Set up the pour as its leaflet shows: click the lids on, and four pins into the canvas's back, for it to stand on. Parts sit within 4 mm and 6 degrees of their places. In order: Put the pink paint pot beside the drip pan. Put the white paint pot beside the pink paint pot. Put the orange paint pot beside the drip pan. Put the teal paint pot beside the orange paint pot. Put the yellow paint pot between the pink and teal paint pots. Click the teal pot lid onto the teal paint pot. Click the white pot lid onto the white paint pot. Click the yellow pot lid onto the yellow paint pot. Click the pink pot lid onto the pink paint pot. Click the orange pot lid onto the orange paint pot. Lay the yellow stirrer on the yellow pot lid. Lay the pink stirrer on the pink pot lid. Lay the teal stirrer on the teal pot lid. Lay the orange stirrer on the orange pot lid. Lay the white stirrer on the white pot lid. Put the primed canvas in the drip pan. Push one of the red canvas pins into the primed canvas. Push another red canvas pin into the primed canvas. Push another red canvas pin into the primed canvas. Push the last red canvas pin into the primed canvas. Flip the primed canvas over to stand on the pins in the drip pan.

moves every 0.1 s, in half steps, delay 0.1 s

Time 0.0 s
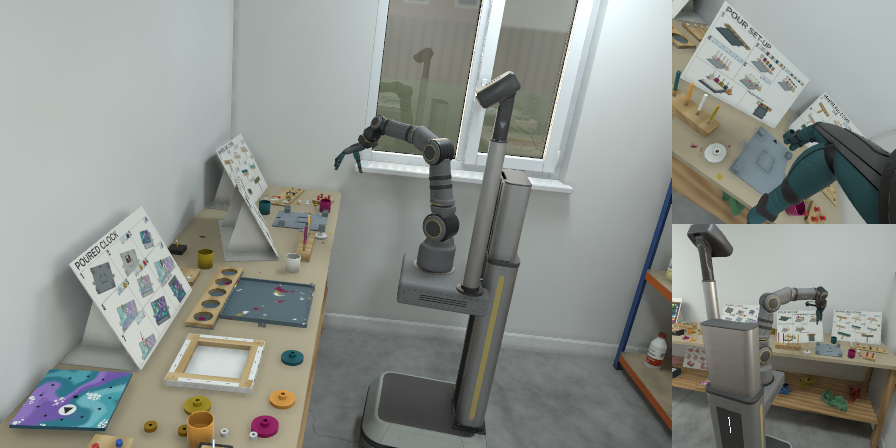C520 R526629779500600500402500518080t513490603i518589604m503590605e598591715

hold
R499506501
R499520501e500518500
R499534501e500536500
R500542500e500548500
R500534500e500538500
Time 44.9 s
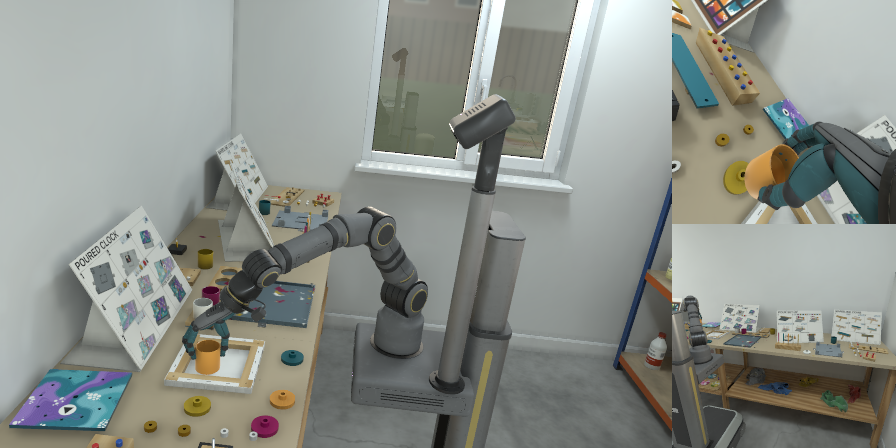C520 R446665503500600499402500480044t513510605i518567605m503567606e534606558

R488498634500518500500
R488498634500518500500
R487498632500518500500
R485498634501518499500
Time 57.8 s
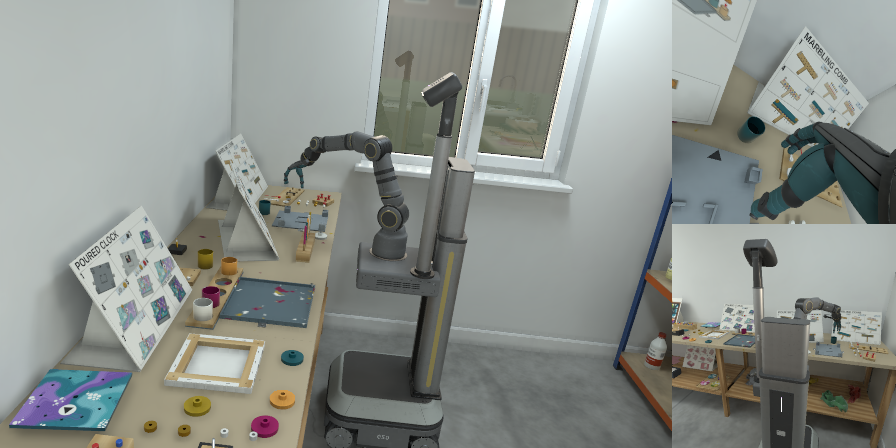C520 R468662819501600499415501552072t513497605i518581606m504581605e550601755

R378558507
R383554507
R396550507
R426542504501498501500
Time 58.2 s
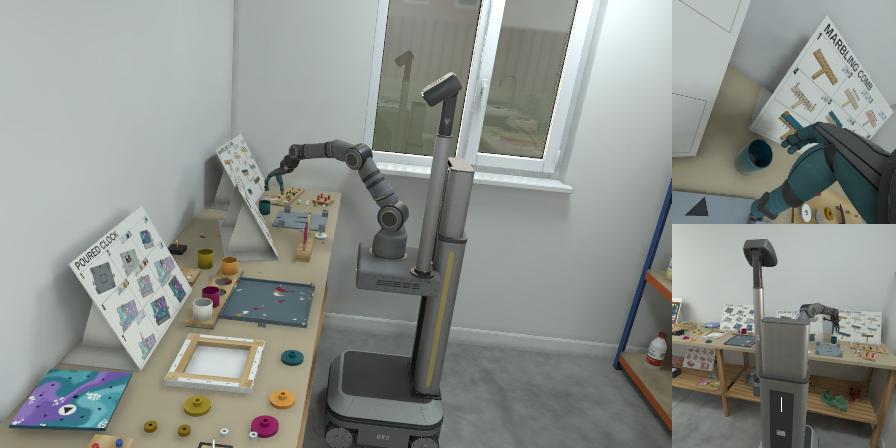C520 R445673820501600499415501552072t513497605i518581606m504581605e529615762

R456534502
R483520502
R493510501
hold
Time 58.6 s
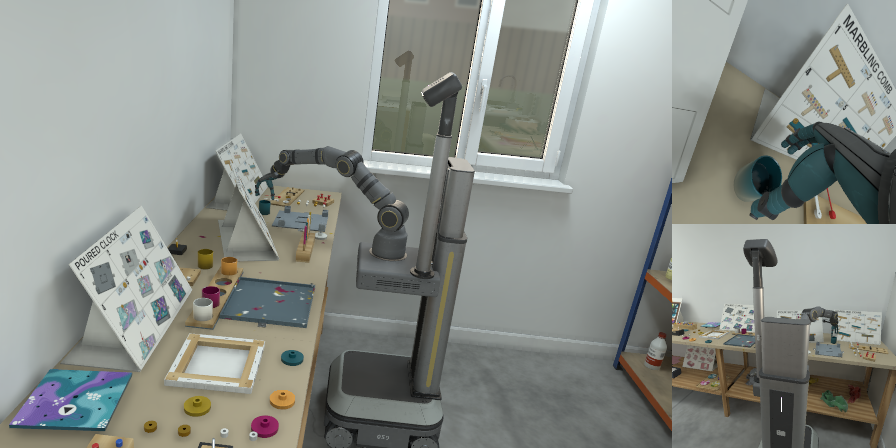C520 R439678820501600500414501552072t513497605i518581606m504581605e525620764

hold
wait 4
R503498500
hold
hold
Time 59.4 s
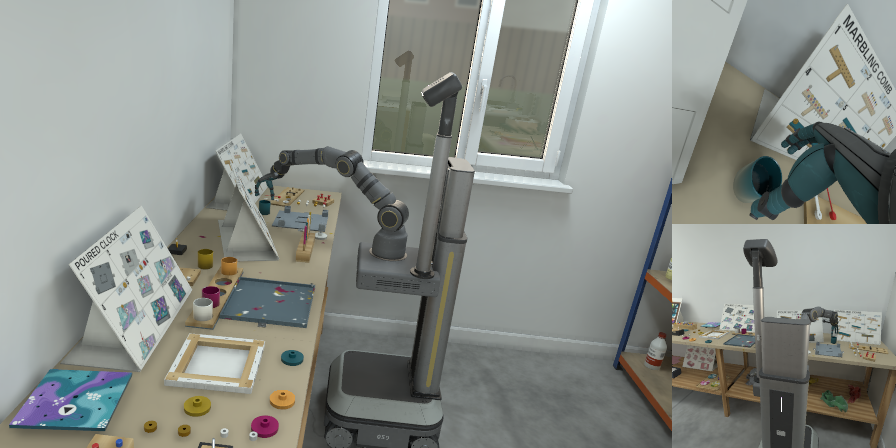C520 R439678821500600500414500552072t513497605i518581606m504581605e525620764

hold
R500520503
R501540504501502501500
R502554506
R503552503
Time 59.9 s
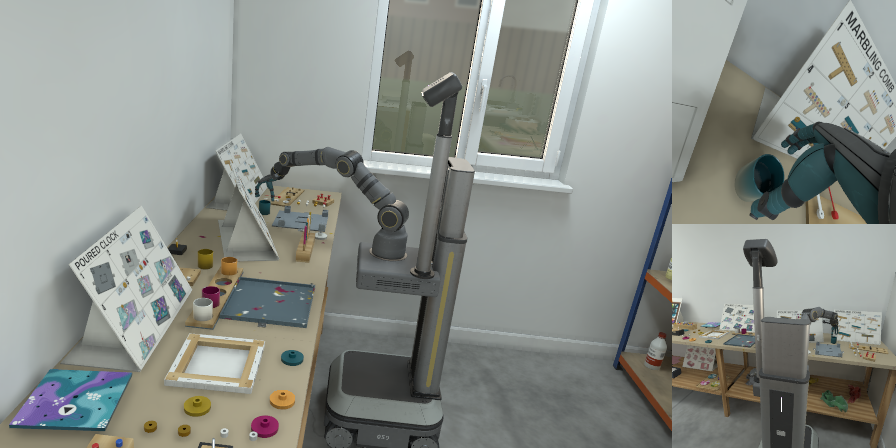C520 R439682821500600500415500552072t513497605i518581606m504581605e525621764

R501540501
R500526500
R500512500
R500506500
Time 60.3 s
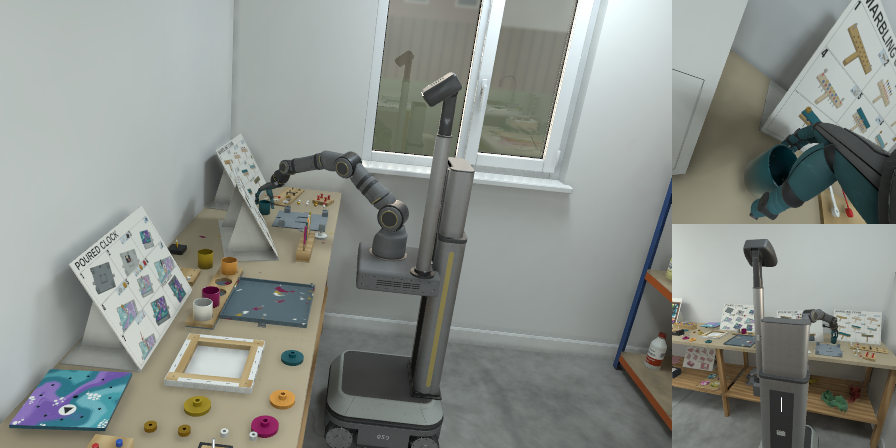C520 R439688821500600500415500552072t513497605i518581606m504581605e524622764

hold
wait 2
Rt500503500i499498500m500497500
Rt500505500i499496500m500495500
hold
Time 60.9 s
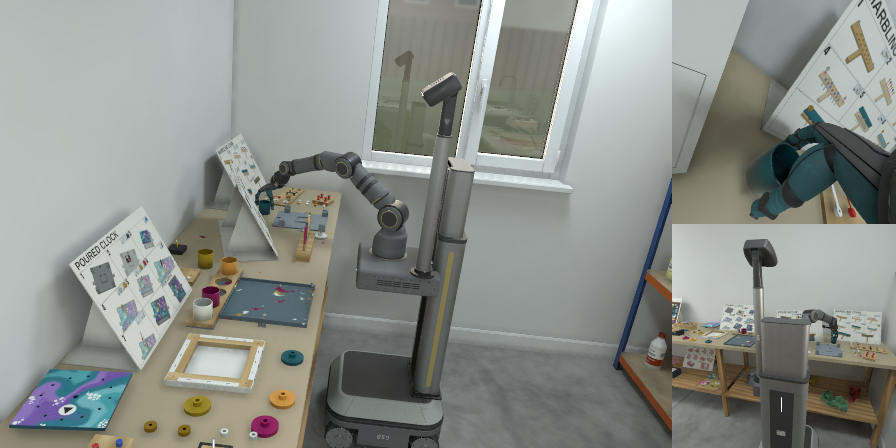C520 R439689821500600500415500552069t513498605i518580606m504580605e524622765

Rt500504500i500496500m500495500
Rt500504500i500496500m500495500
Rt500504500i500496500m500495500
Rt500504500i500496500m500495500
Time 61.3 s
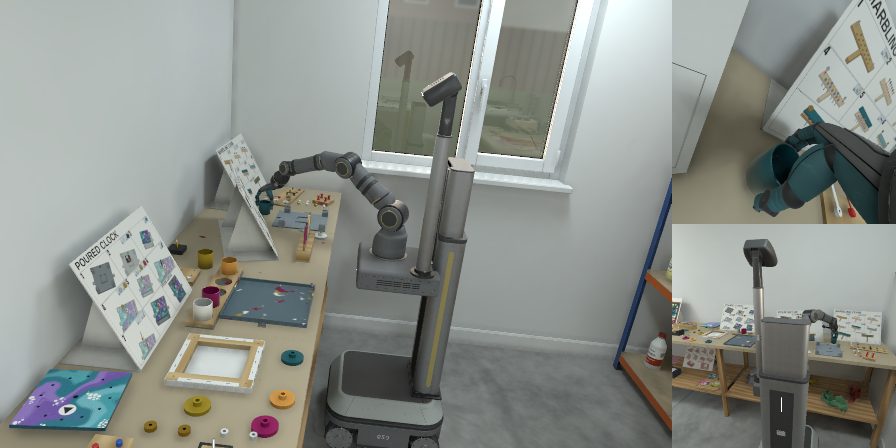C520 R439689821500600500415500552060t513503605i517576606m504575605e524622765

Rt500504500i500496500m500495500
Rt500504500i500496500m500495500
Rt500504500i500496500m500495500
Rt500504500i500496500m500495500
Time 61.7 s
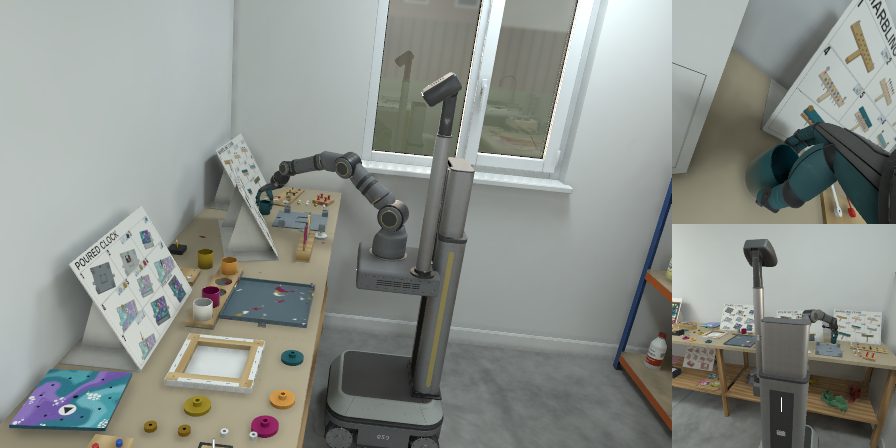C520 R439689821500600500415500552049t513507605i517570606m504569605e524622765

Rt500499500i500496500m499500500
Ri500495500
Rt500504500i500498500m500498500
Rt500514499i500494499m500495499
Rt501522497i500490498m500492498
Rt501522497i500488498
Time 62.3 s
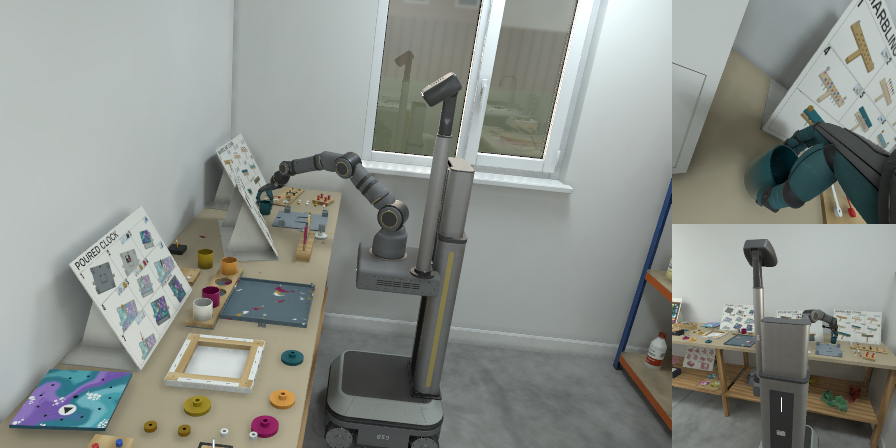C520 R439689821500600500415500552046t513508605i517567605m503567605e524622765

Rt501523496i500487498m500491498
hold
Rm501491498
Ri499487498
hold
R500492500
R500464500
R500428500
R501394501
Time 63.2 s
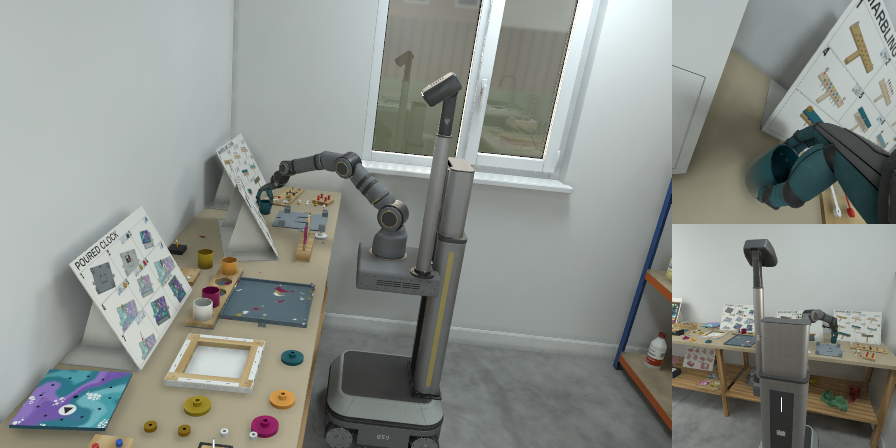C520 R439686821500600500415500552044t513509605i517567605m503567605e525621764

R500376500
R501366499
R505370488500498500500
R514390458500492500500
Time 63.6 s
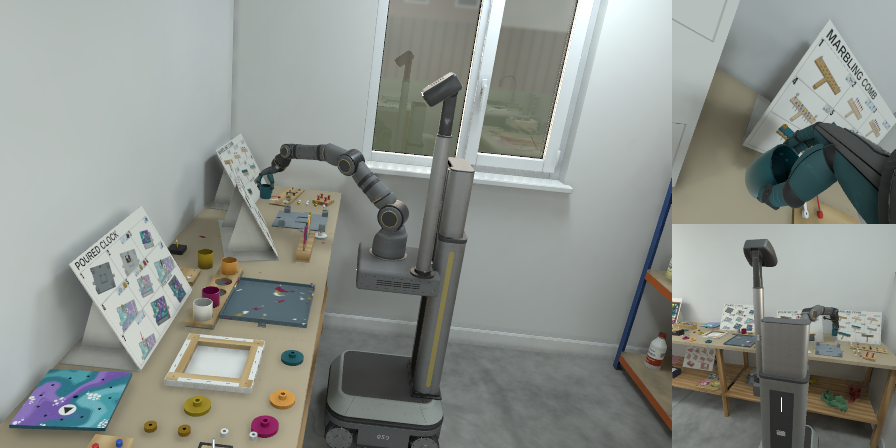C520 R439664821500600501415499552044t513509605i517567605m503567605e527618763

R523416426499484499500
R531450397499478499500
R537478382499476499500
R540494373500476500500
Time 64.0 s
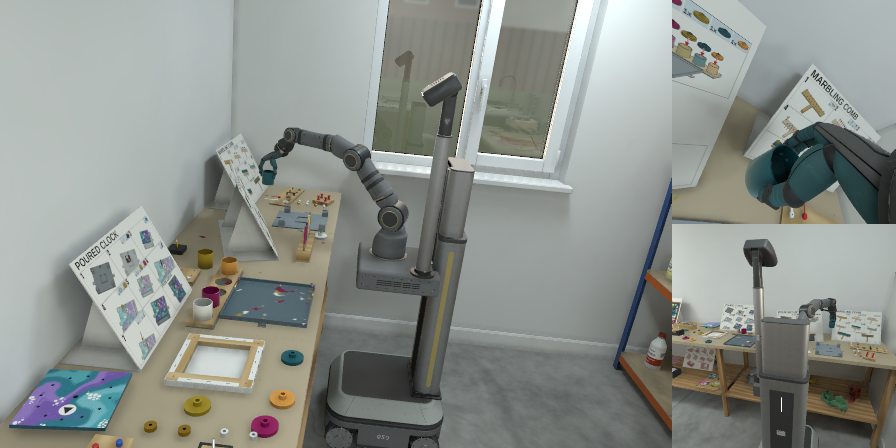C520 R444651808500600500410500544044t513509605i517567605m503567605e536608756

R541500372500476500500
R540500373499474499500
R540500373499474499500
R540500373499474499500
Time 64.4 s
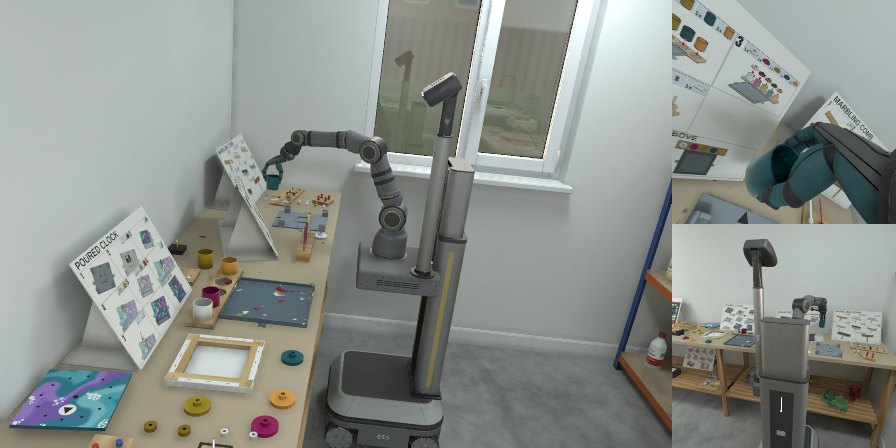C520 R450651788499600501405499532044t513509605i517567605m503567605e547601749

R540498373499476499500
R540498373499476499500
R538498375499474499500
R538500375499474499500
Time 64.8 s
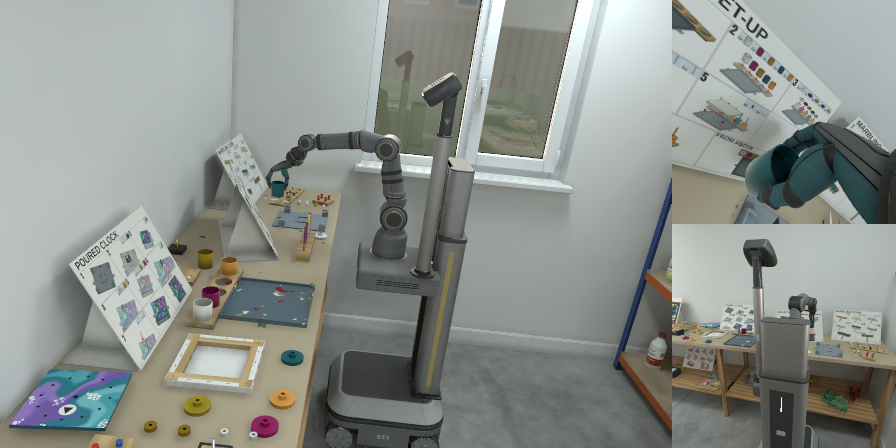C520 R458650766499600500401499517044t513509605i517567605m503567605e560597745

R538500375499474499500
R538500375499476499500
R538498380499476499500
R531498397499480499500
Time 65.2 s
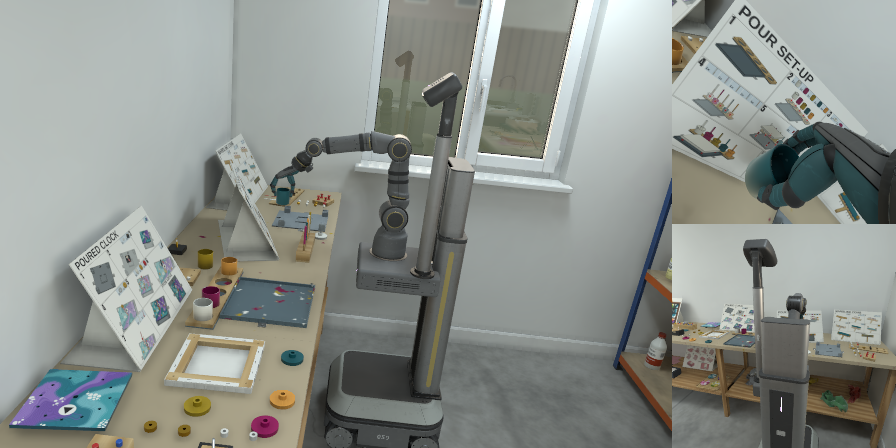C520 R466651740499600500400499500044t513509605i517567605m503567605e571596743

R524500422499484499500
R514500455
hold
R500498497
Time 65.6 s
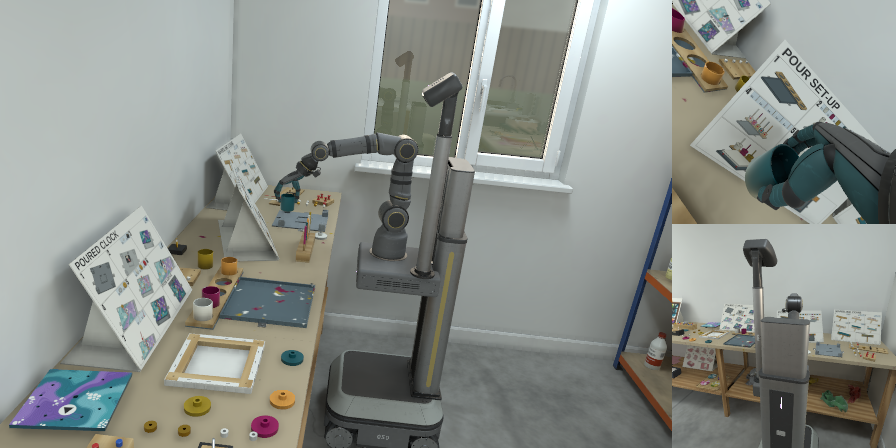C520 R470651727500600500400500491044t513509605i517567605m503567605e573596742

hold
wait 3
R497500503
hold
hold
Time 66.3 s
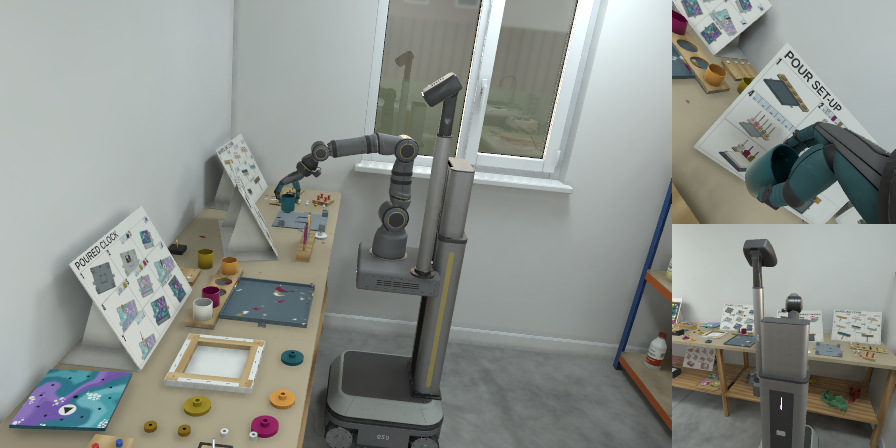C520 R470651727500600500400500491044t513509605i517567605m503567605e573596742

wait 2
B500505500
B500515500
R499500499500498500500 B500527500
B499538500
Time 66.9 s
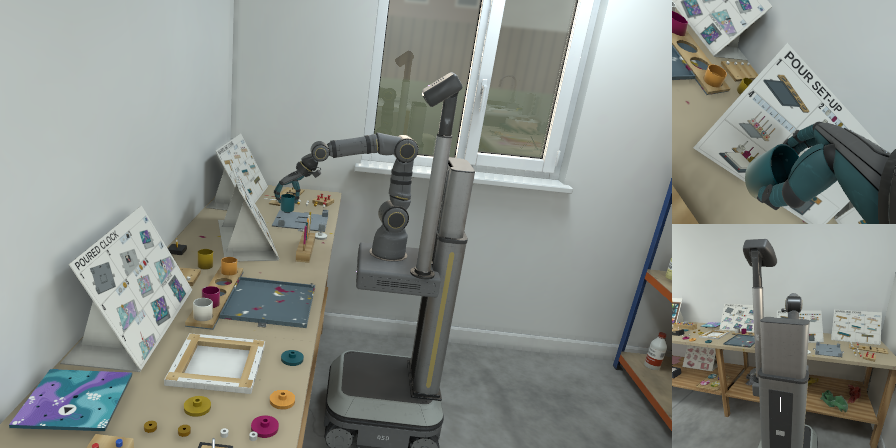C520 R470651724500600500400500491044t513509605i517567605m503567605e573596737

B499548500
B499557499
B500564499
B500568499
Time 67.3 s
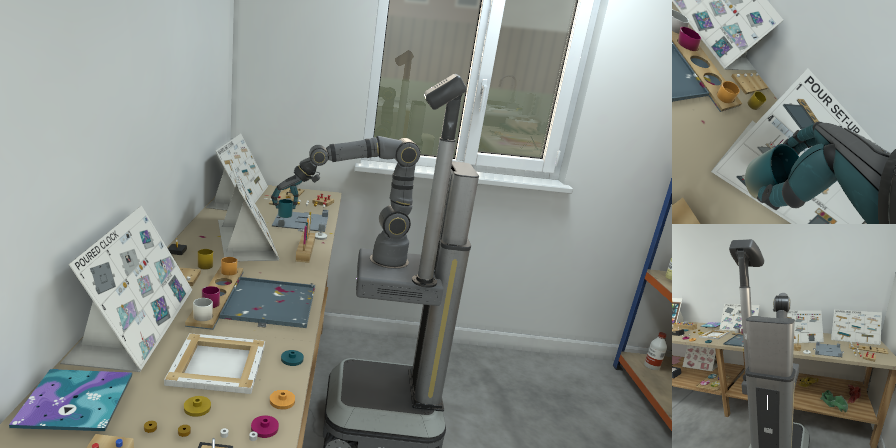C520 R469651704500600500400500490044t513509605i517567605m503567605e571596716

R499498499 B499571500
B499573500
B499573500
B499570499
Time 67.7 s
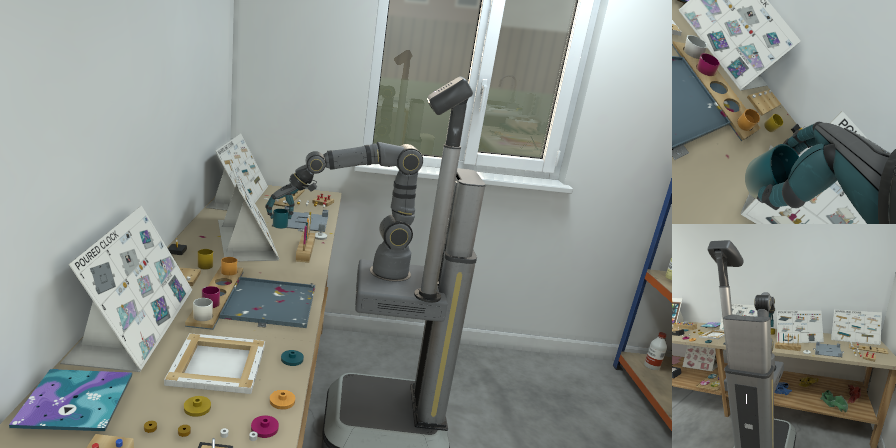C520 R467650676500600500400500490044t513509605i517567605m503567605e570596687

B499565499
B499558499
B500550500
B500540500
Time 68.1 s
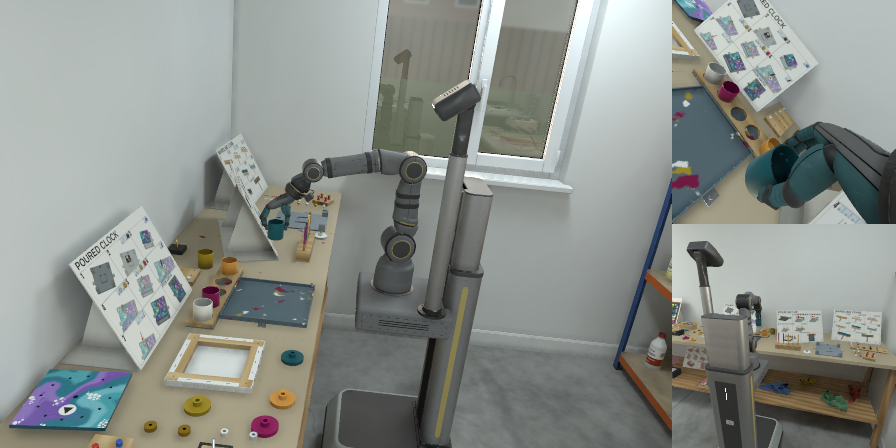C520 R466651650500600500400500491044t513509605i517567605m503567605e569596663

B500530500
B500518500
hold
hold
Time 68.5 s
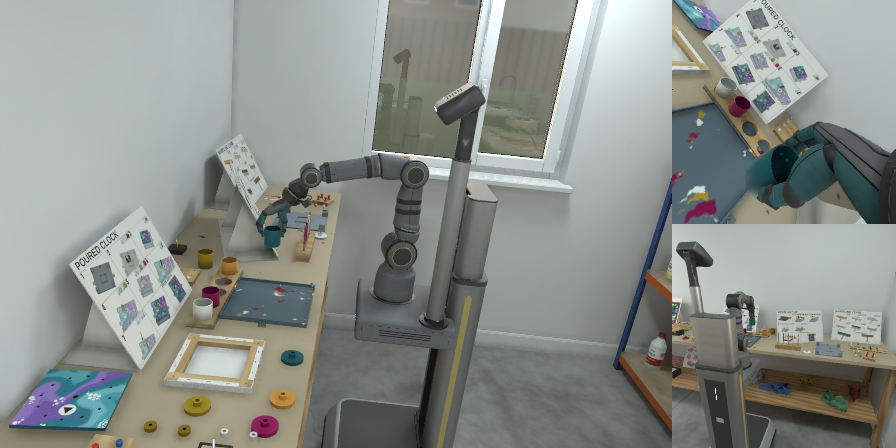C520 R465651640500600500400500491044t513509605i517567605m503567605e568596655

hold
hold
R472514501
R442528504
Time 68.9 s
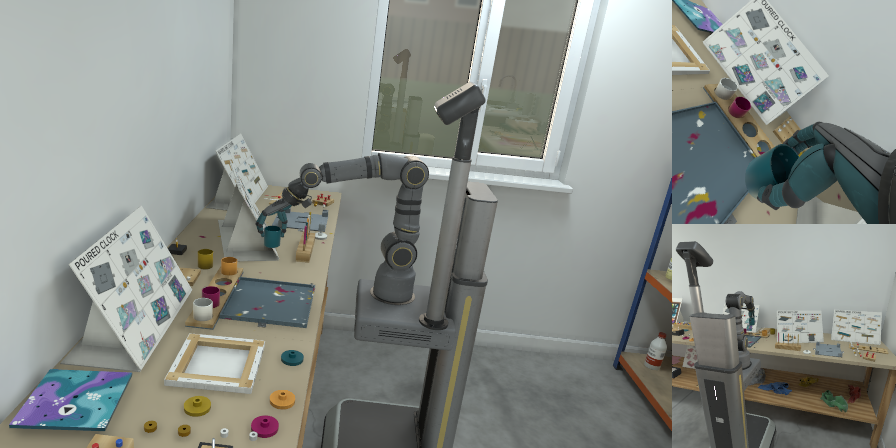C520 R465651640500600500400500491044t513509605i517567605m503567605e568596655

R412544503
R398548503
R392552502
R391554504
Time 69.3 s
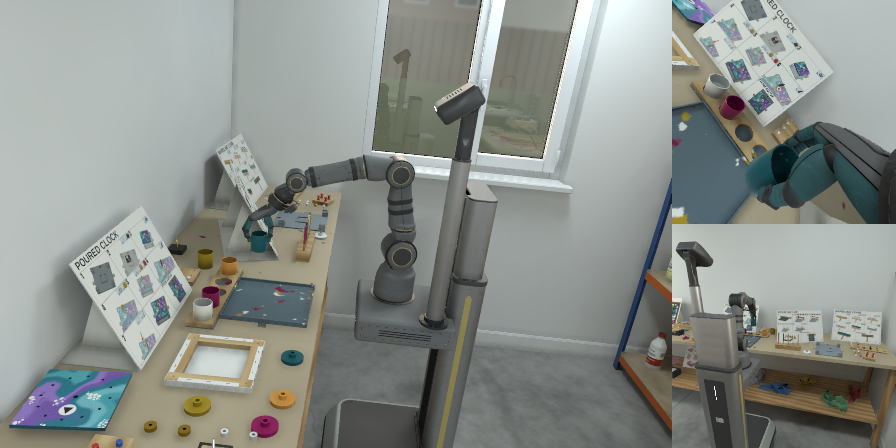C520 R452657640501600500400501490044t513509605i517567605m503567605e555597654

R395562502
R404568503
R429578502
R456580502
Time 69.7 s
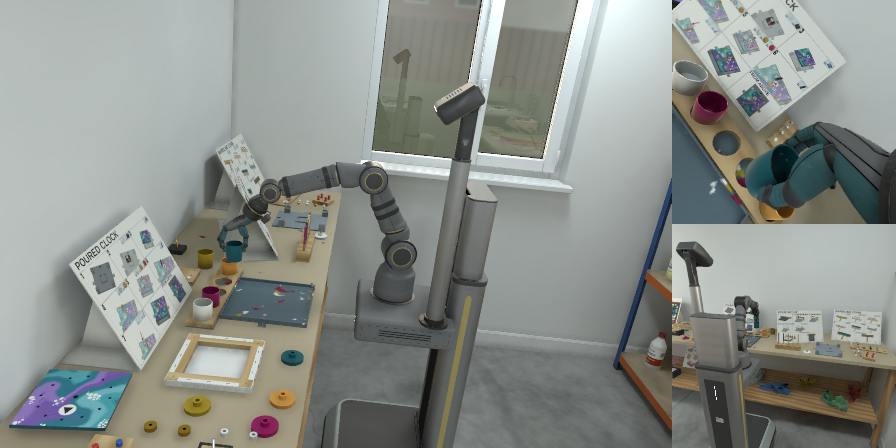C520 R432669640501600500400501491044t513509605i517567605m503567605e532606652

R480564502
R493544501
R499522501
hold
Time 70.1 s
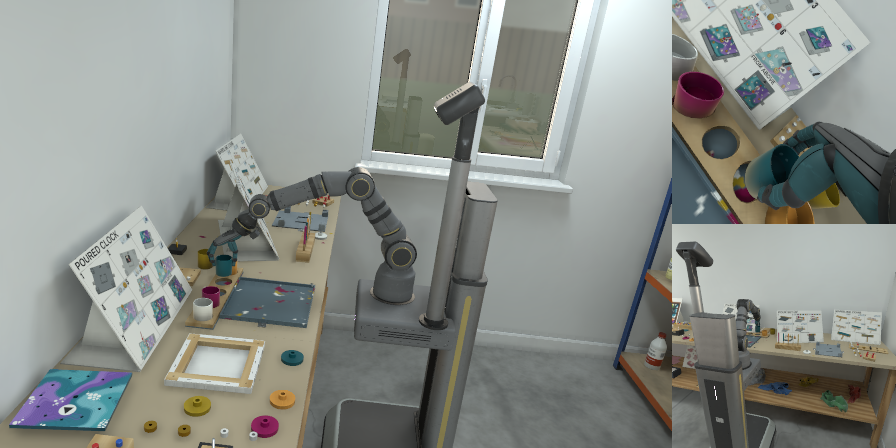C520 R428679640501600500400501490044t513509605i517567605m503567605e528608652

hold
hold
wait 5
R501514499501500501500
R500530497
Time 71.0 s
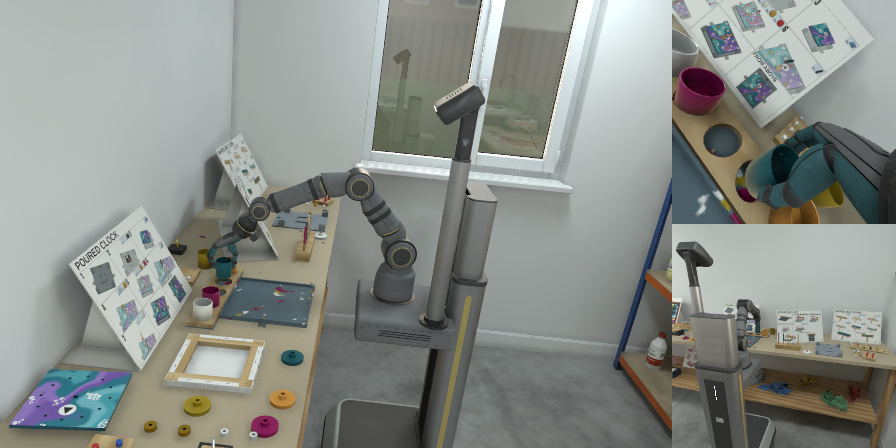C520 R428681640500600500400500491044t513509605i517567605m503567605e528609652

R500538497
R500532500
R500524500
R501516501
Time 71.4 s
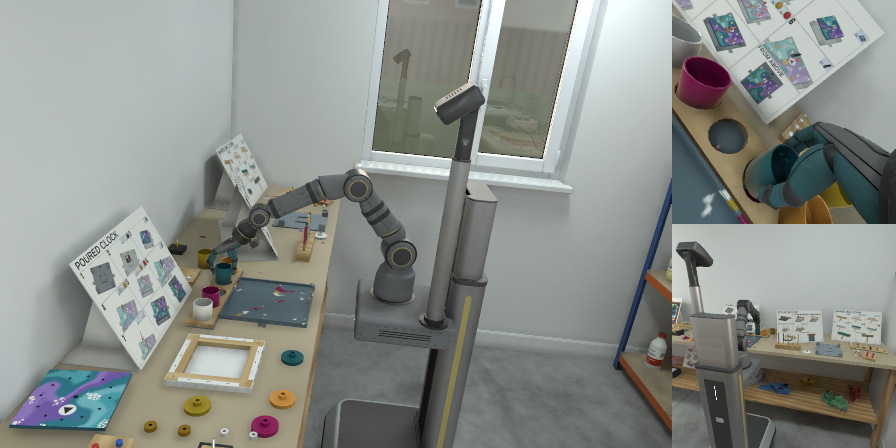C520 R428686640500600500400500491044t513509605i517567605m503567605e526610651

R500508500
hold
hold
hold
Rt501517498i500490499m500493499
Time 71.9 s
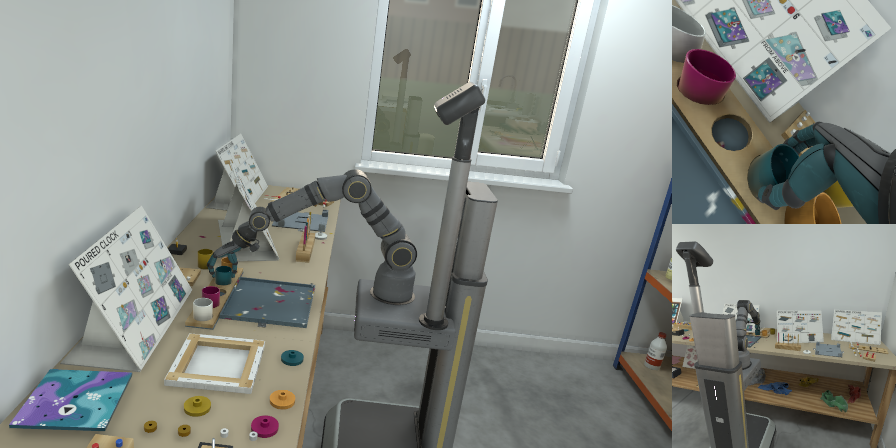C520 R428688640500600500400500491048t513507605i518568605m503568605e526610651

Rt500506500i500497500m500498500
Rt500499500i500501500m500501500
Rt500499500i500501500m500501500
Rt500498500i500502500m500502500
Rt500498500i500502500m500502500
Rt500495500i500506500m500506500
Rt500491500i500511500m500511500
Rt500491500i500511500m500511500
hold
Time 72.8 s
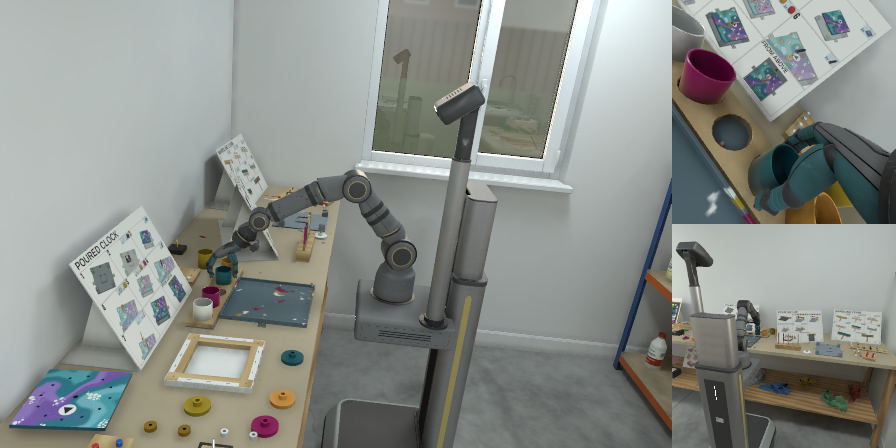C520 R428688640500600500400500491066t513499605i518579606m503578606e526610651

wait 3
R500498503
R500496503
R500490503
R500478500
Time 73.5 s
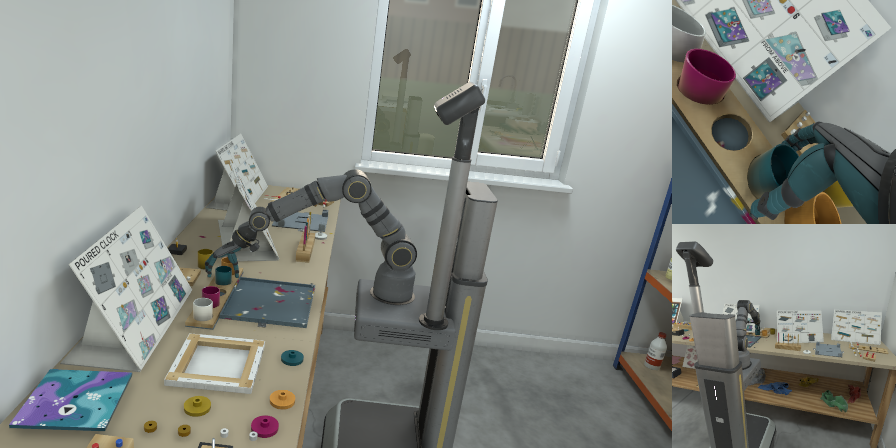C520 R428688640500600500400500491072t513496605i518581605m503581606e526610651

R500444500
R500408500
R501382501500502500500
R504374504500504500500
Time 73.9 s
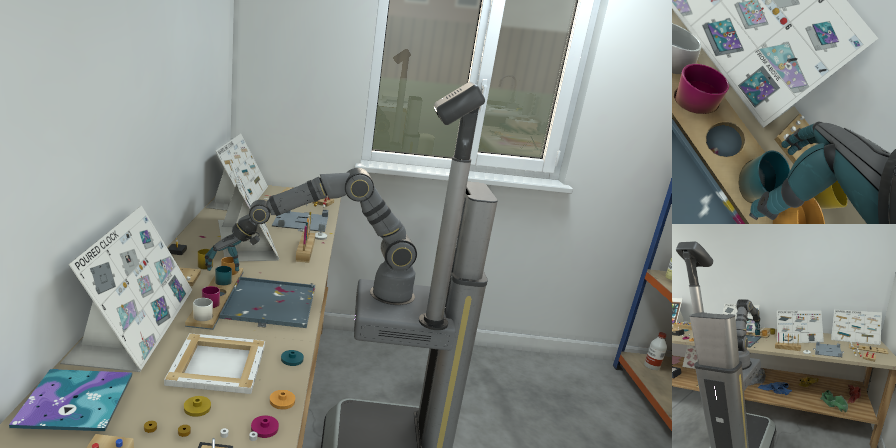C520 R428680640499600500400500491072t513496605i518582605m503581606e528608651

R522384513500512500500
R544404525500524500500
R566440535500534500500
R575470543500540500500
